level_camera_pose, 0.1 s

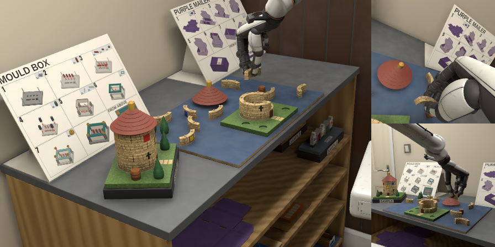R 173 593 1630, -1 100 0, -51 -1 86, 5, tips 21 52 177, 34 77 179, 9 79 178, -14 60 80, -31 59 72. Base. Camera 708, -3 43 90, 100 6 0
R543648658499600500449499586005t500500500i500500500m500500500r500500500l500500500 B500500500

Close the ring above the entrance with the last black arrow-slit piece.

R544648655500600500461500592000t503514496i498491497m500495498l501500500
